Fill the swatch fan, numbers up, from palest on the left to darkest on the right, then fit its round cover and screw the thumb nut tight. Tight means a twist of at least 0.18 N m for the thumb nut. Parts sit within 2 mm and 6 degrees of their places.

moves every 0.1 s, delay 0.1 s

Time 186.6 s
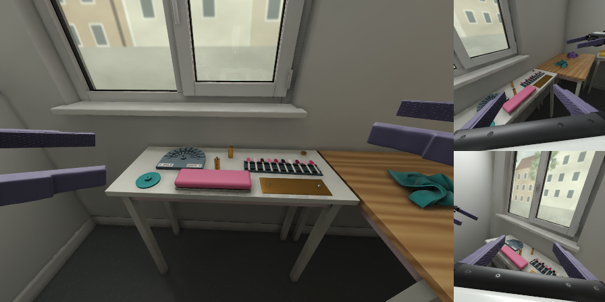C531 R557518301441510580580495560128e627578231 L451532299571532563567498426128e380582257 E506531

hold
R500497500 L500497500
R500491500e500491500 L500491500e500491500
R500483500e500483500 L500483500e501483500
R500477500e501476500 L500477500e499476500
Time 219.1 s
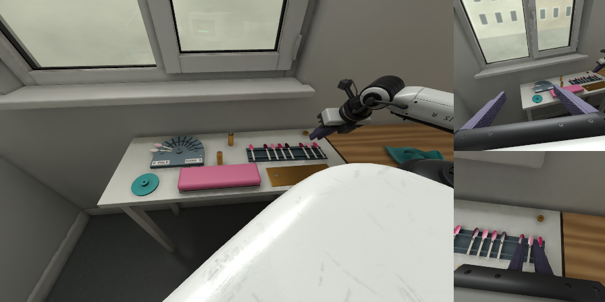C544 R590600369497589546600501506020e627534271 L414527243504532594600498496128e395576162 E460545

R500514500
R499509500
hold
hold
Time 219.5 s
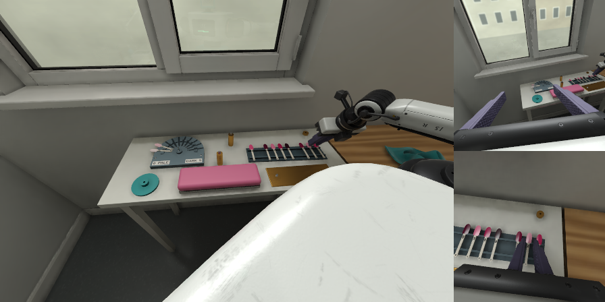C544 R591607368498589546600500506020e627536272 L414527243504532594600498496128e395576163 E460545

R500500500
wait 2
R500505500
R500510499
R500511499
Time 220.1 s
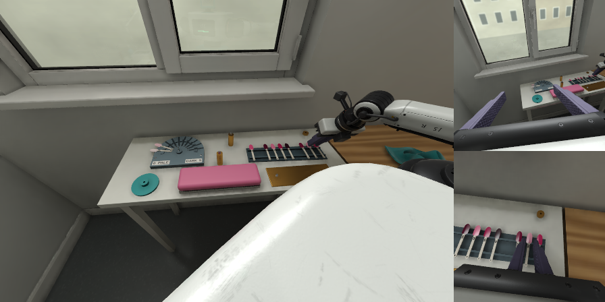C544 R591608369498589546600500506020e627536272 L414527243504532594600498496128e395576163 E460545

R499509500
R500507500
R500504500
hold
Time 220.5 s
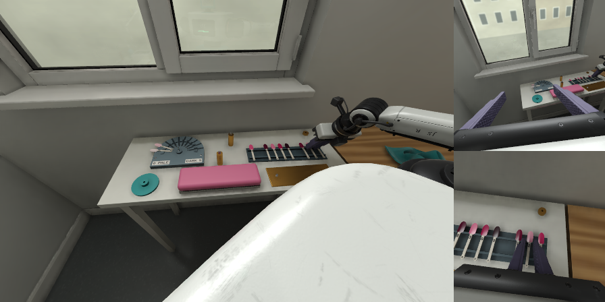C544 R591612368498589546600500506020e627536273 L414527243504532594600498496128e395576163 E460545

hold
R500500500500500500480
hold
hold
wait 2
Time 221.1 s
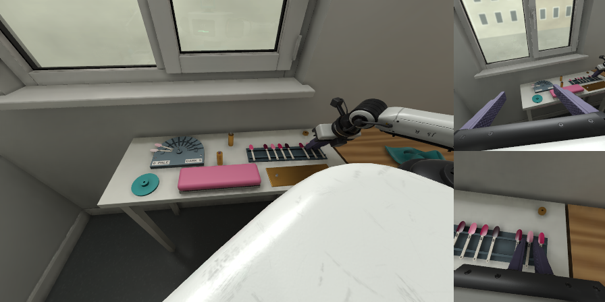C544 R591613368498589546600500506015e627536273 L414527243504532594600498496128e395576163 E460545

hold
hold
hold
R500496500
R500491500
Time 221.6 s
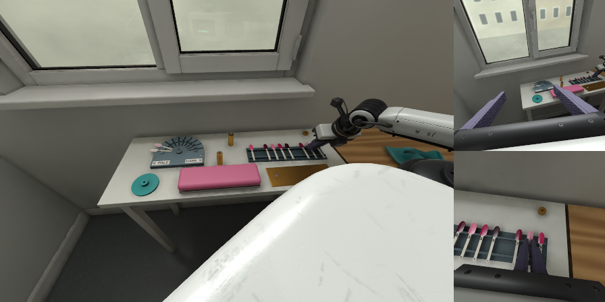C544 R591613368498589546600500506006e627536273 L414527243504532594600498496128e395576163 E460545

R500482500
R498474500
R490468500500499500500e500500500
R479466500500497500500e499502507
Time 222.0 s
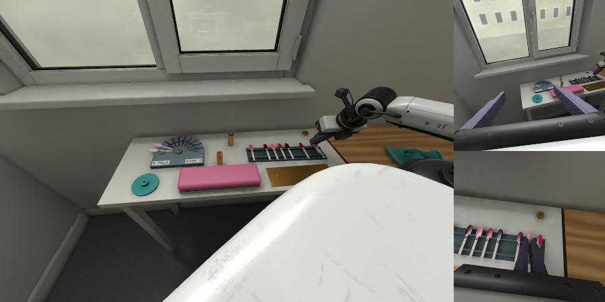C544 R590604368498589546600500506006e627535272 L414527243504532594600498496128e395576163 E460545

R464474500500495500500
R453486501500493500500
R447495500500492500500
R446498500500492500500
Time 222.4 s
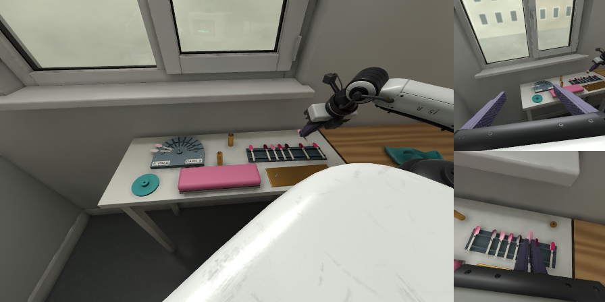C544 R573594368494589546599499514006e626535278 L414527243504532594600498496128e395577163 E460545

R446500500500491501500e489505536
R447501500500491501500
R447500500500492500500
R447500500500492500500
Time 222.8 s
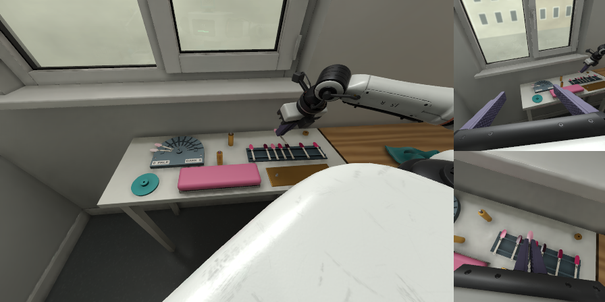C544 R549594368488589545596500527006e621536295 L414526243504533594600498496128e395576162 E460545

R446500500500491501500
R447500500500491501500
R447500500500492500500
R447500499500492500500
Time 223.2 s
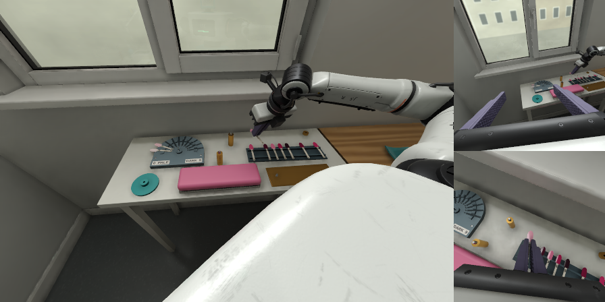C544 R525594368482589542592500539006e610536313 L414527243504533594600498496128e395576162 E460545

R447500499500492501500
R447500500500491501500
R447500500500491500500e459501528
R446499499501492500500e457499525
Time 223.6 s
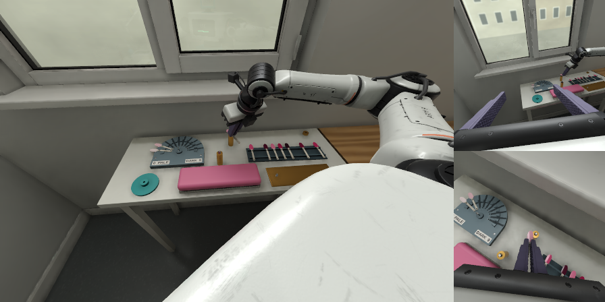C544 R502594368477589539586500551006e594538328 L414527243504533594600498496128e395576162 E460545

R446499499501492501500
R447500499500492501500
R447500500500491501500
R447500500501491500500
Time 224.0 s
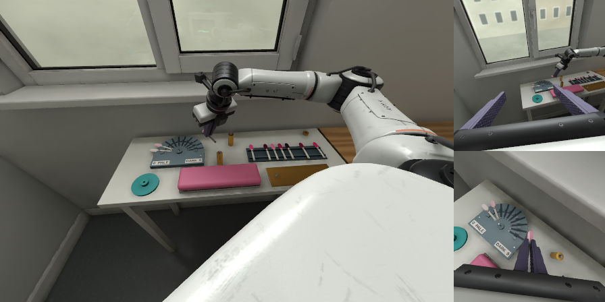C544 R478594367472589536579500561006e574539337 L414527243504533594600498496128e395576162 E460545

R447499499501492500500
R447499499500492501500
R448500500500492501500
R449503501500492501500
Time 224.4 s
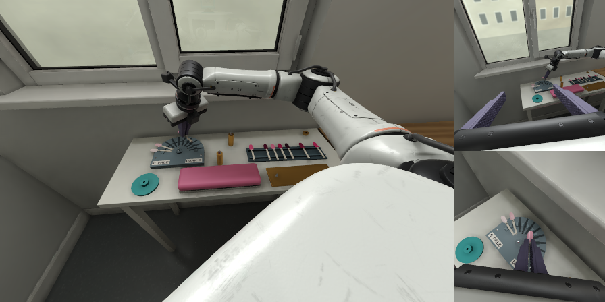C544 R454594367468589532571500571006e553540341 L414527243504533594600498496128e395576162 E460545

R452509505501493501500e459502496
R459515510501496501500e463503494 Le500500501
R473520515501498501500
R486523517
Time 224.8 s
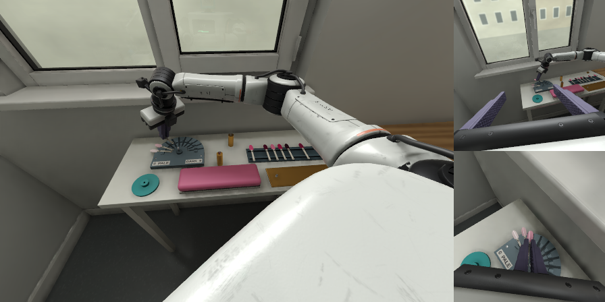C544 R435599369465589530565500576006e534541340 L414527243504533594600498496128e395576163 E460545

R495521516
R499518513500500500500
R500512509
R500507505
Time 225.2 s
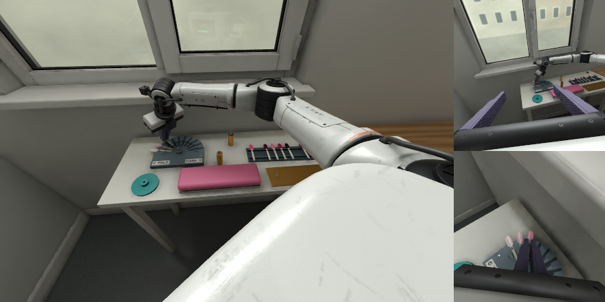C544 R432607376465589529564500577006e529545338 L414527243504533594600498496128e395576163 E460545

R500503502
hold
hold
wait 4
R500504500500499500500
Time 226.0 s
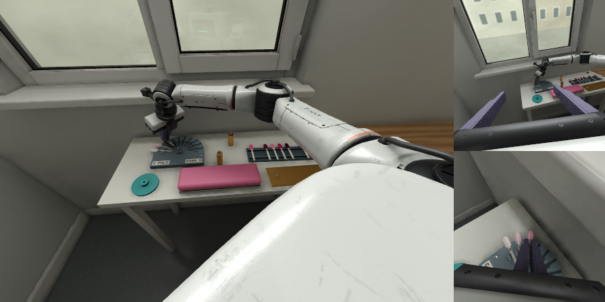C544 R432608376465589530564500577006e529546338 L414527243504532594600498496128e395576163 E460545

R500508500500498499500
R500508500
R500506500
R500504500
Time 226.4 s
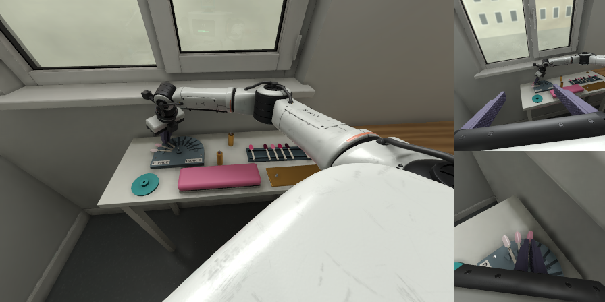C544 R432611376465589529563499578006e528547337 L414527243504532594600498496128e395576163 E460545

R500503500500500500514
hold
hold
hold
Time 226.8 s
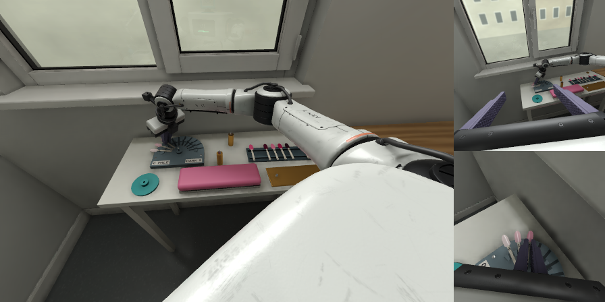C544 R432612376465589529563499578017e528547337 L414527243504532594600498496128e395576163 E460545

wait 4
R500496499
R500490497
R501482493
R503476487500501500500
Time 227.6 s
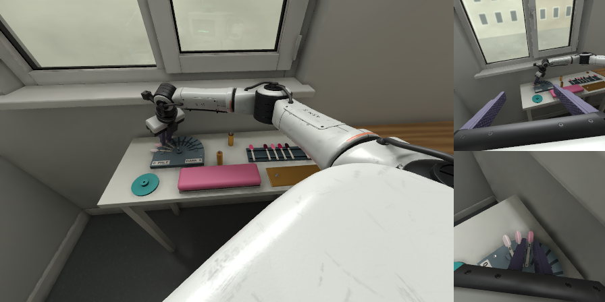C544 R432610376465589529563499578020e528546338 L414527243504532594600498496128e395576163 E460545

R509469483500503500500
R519467481499506500500
R534475485499508500500
R548486492500510500500
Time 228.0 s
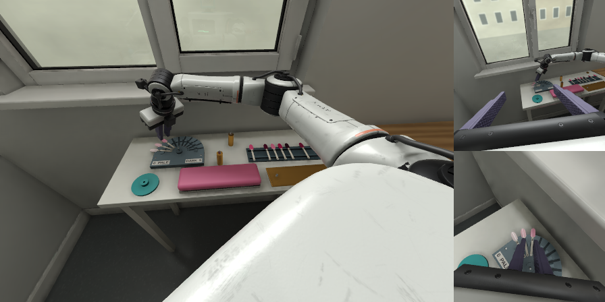C544 R436597369466589531567500575020e534541339 L414527243504532595600498496128e395576163 E460545

R555495497499512500500
R556499499499512499500
R556501500499512499500
R556501500499512499500
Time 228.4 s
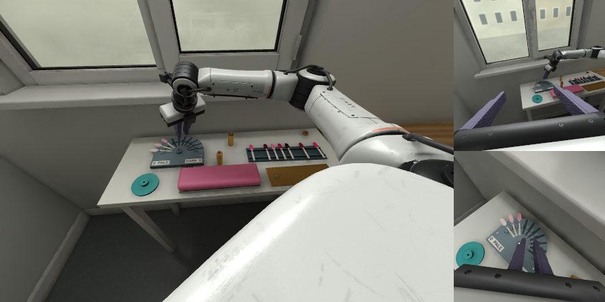C544 R459593367471589536578500563020e553539341 L414527243504532595600498496128e395576163 E460545

R557501500500511499500
R557501500500511499500
R557502500499512500500
R556501499499512500500
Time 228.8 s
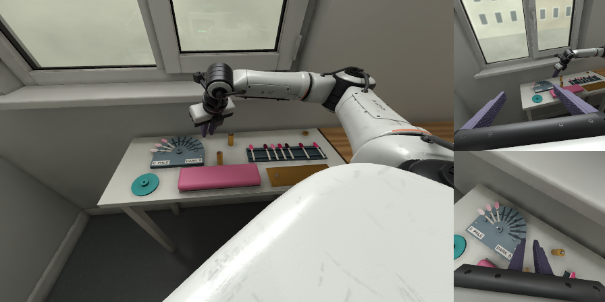C544 R483593367478589541587500548020e573539338 L414527243504532595600498496128e395576163 E460545

R556500499499512499500
R556501500499512499500
R555501500500512499500
R555500499500511499500
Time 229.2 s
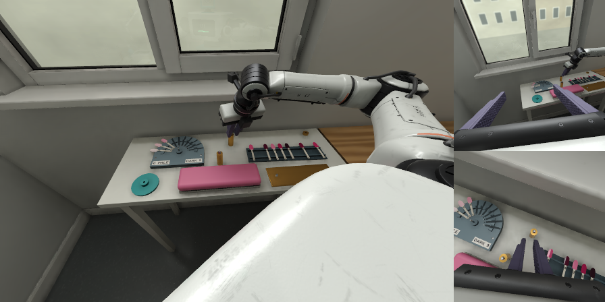C544 R508594366485589543595501532020e593538328 L414527243504532595600498496128e395576163 E460545

R556500499500511499500
R555501500500511500500
R553504500499510500500e530497465
R548508499499509499500e526500466
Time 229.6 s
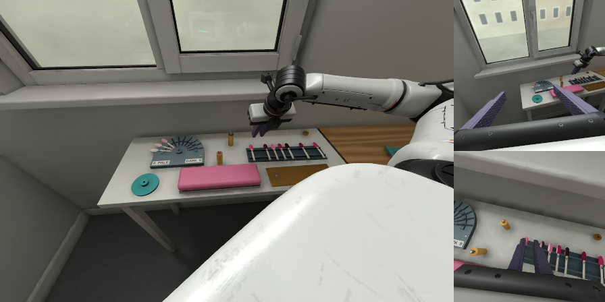C544 R533594366493589546599500515020e610536314 L414527243504532594600498496128e395576163 E460545

R538515499500506499500
R526522500
R513523500
R504521500
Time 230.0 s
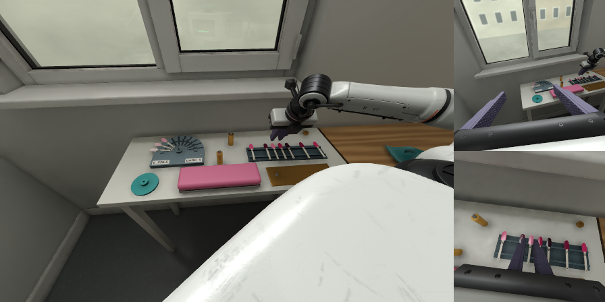C544 R550599366497589546600500506020e618535301 L414526243504532594600498496128e394575162 E460545

R500515500
R500509500
R500504500
hold
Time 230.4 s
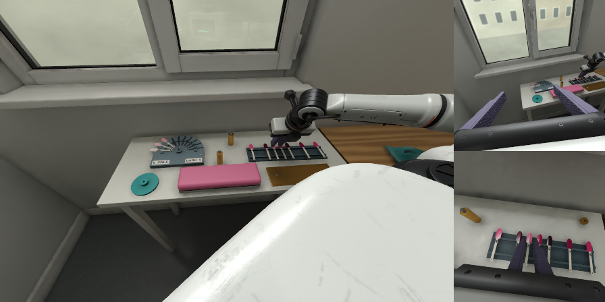C544 R551606366497589545600500506020e618534301 L414526243504532594600498496128e394575162 E460545

hold
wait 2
R500506500
R500511500
R500511500
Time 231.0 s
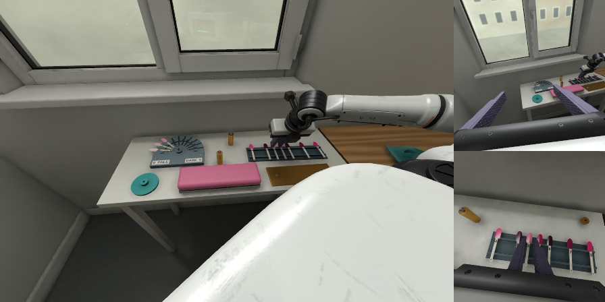C544 R551608366498589546600500506020e618534301 L414526243504532594600498496128e394575162 E460545

R499509500
R499507500
R500504500
hold
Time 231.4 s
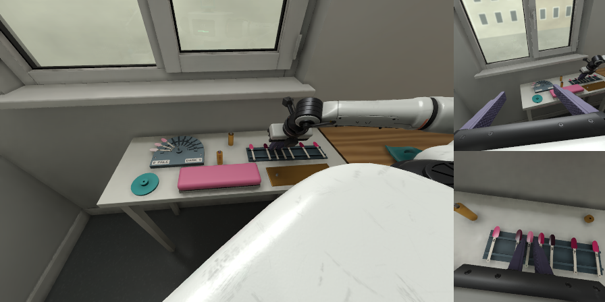C544 R551612366498589545600500506020e617534302 L414526243504532594600498496128e394575162 E460545

hold
R500500500500500500480
hold
hold
hold
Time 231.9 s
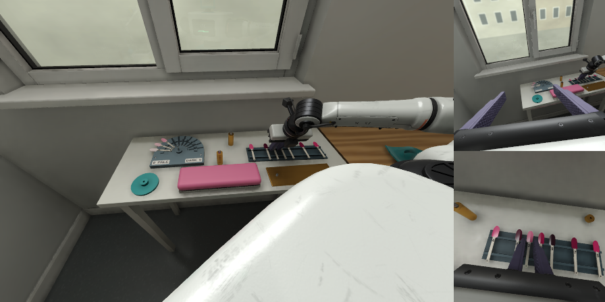C544 R551612366498589546600500506017e617534302 L414526243504532594600498496128e394575162 E460545

hold
hold
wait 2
R500496500
R500491500
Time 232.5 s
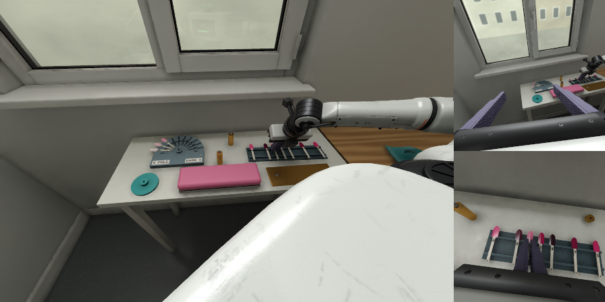C544 R551612366498589545600500506006e617534302 L414526243504532594600498496128e394575162 E460545

R500482500
R498474500
R489468501500499500500
R478466502500497500500
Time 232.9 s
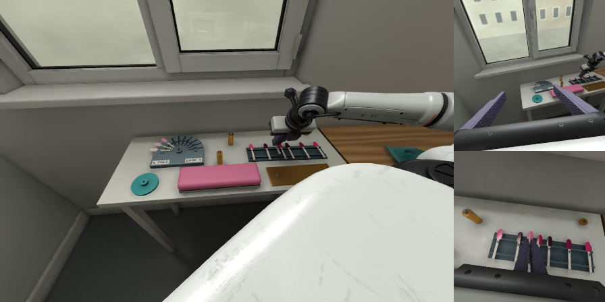C544 R550603366497589546600500506006e618534301 L414526243504532594600498496128e394575162 E460545

R463474504500495500500
R453486505500493500500
R448495506500493500500
R446498506500493500500e463503540
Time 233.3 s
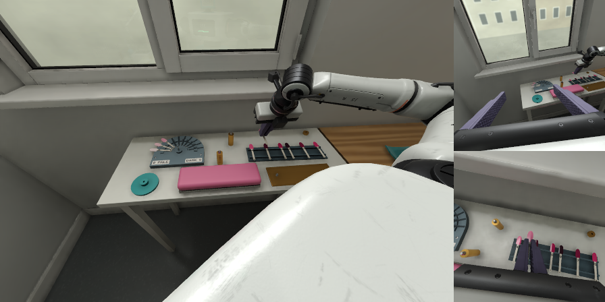C544 R533593368494589545599500515006e611536312 L414526243504532594600498496128e394575162 E460545

R446500505500493500500e461500535 Le502501502
R446500505500493501500
R447500505501493501500
R447500505500493501500
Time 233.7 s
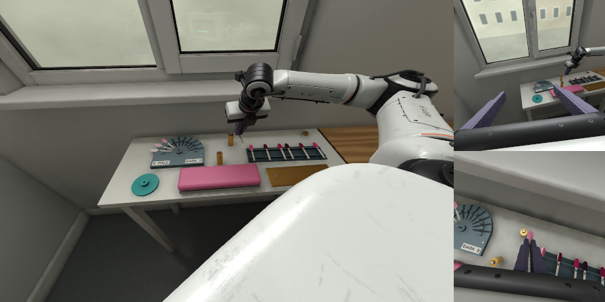C544 R509594370489589544597500525006e593538328 L414527243504533594600498496128e395577163 E460545

R447500505500493501500
R447500504500493500500
R447500505501492500500e456499514
R446499505501492501500e457499510
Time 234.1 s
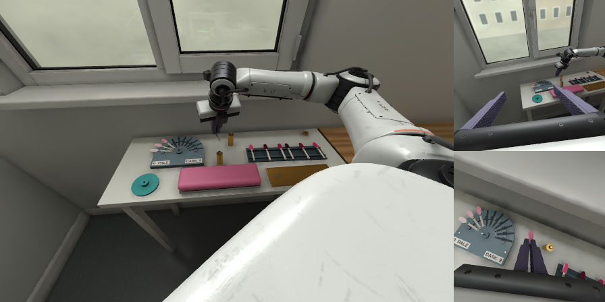C544 R485594372485590542594499535006e573539338 L414527243504533594600498496128e395576163 E460545

R447499505500493501500e457500507
R447500505500493501500e455498505
R447501505501493501500e455500501
R448501506501493501500
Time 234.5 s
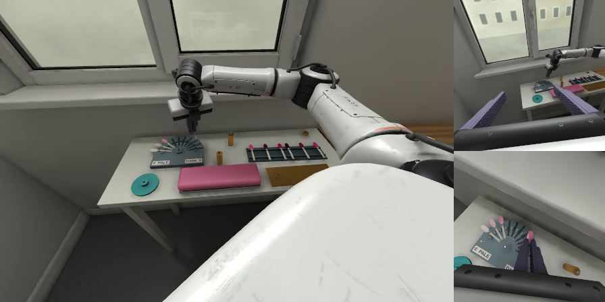C544 R461593374480590540589500545006e552538341 L414526243504533594600498496128e395576163 E460545

R450505507501494501500
R456512508501495500500
R469519510
R482524511501499501500
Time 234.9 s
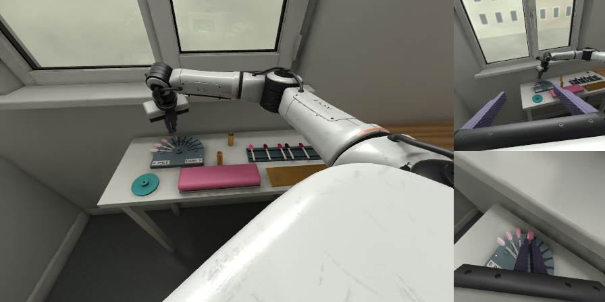C544 R441597377477589538585499553006e532540339 L414527243504533594600498496128e395576163 E460545

R492524510500499501500
R498520508
R501514506
R501508503
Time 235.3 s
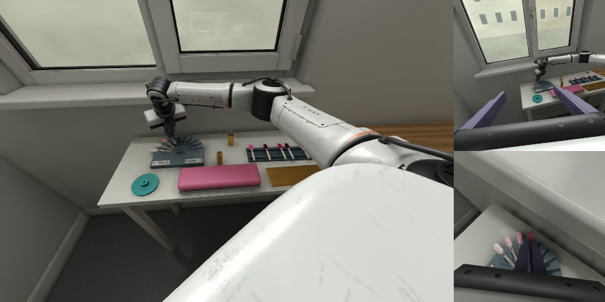C544 R437607381476589538585500553006e527544337 L414527243504533594600498496128e395576163 E460545

R500503501
hold
hold
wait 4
R500504500
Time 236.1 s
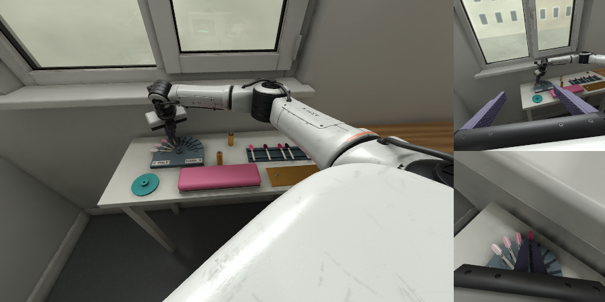C544 R437608381476589538585500553006e526545337 L414527243504532594600498496128e395576163 E460545

R500508500500499500500
R500508500
R500506500
R500504500
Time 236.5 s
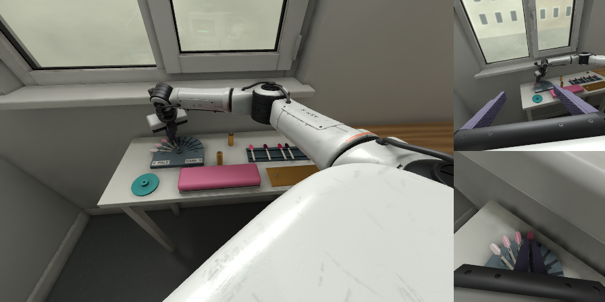C544 R437611381476589538584500554006e527546337 L414527243504532594600498496128e395576163 E460545

R500503500500500500514
hold
hold
hold
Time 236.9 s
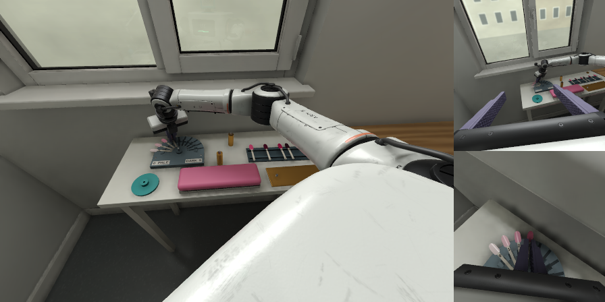C544 R437612381476589538584500554006e526547337 L414527243504532594600498496128e395576163 E460545

hold
hold
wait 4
R500496500
R500491499
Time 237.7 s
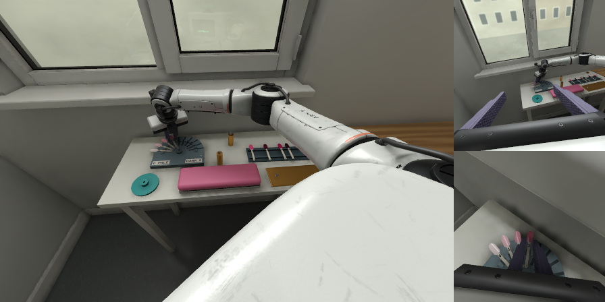C544 R438612381476589538584500554020e527547337 L414527243504532594600498496128e395576163 E460545

R500482496
R502475493500501500500
R510468490500503500500
R520467489501505500500
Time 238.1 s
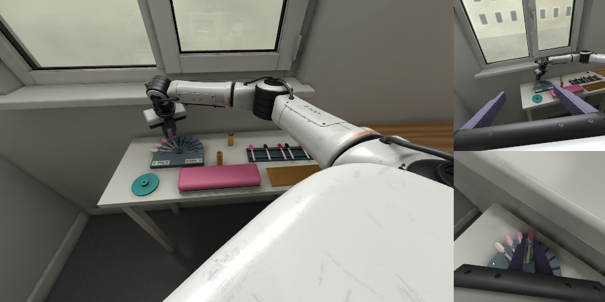C544 R438603379476589538585500553020e528544338 L414527243504532594600498496128e395576163 E460545

R534475489501507500500
R546487490500508500500
R552495492500509500500
R553499493500509500500
